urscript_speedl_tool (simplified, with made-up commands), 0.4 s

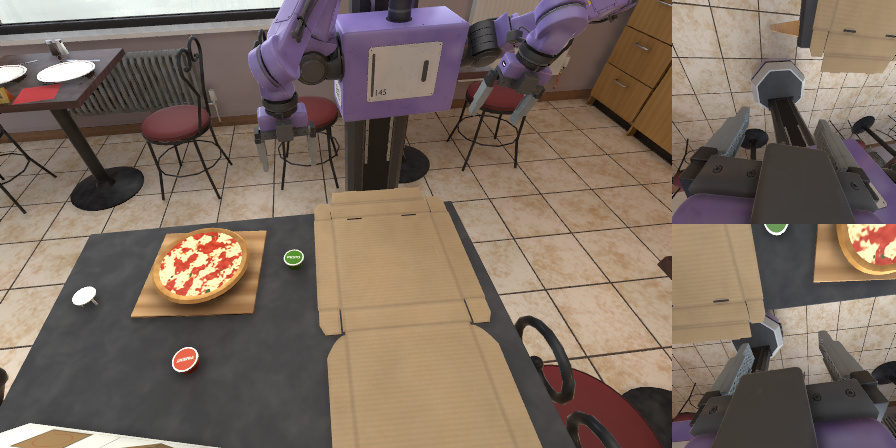R -115 453 633, 0 100 0, -99 0 -17, 94. L 356 405 736, -24 96 12, -97 -25 2, 94. Base. Camera 1455, -2 72 69, 100 3 0

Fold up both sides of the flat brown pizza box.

right: speedl(in_tool([0.000, 0.000, 0.000, 0.00, 0.00, 0.00]), a=5)
right: rq_move(0)
left: speedl(in_tool([0.037, -0.090, -0.018, 0.37, 0.22, -0.33]), a=5)
left: rq_move(0)
set_base([0.000, 0.000, 0.000])
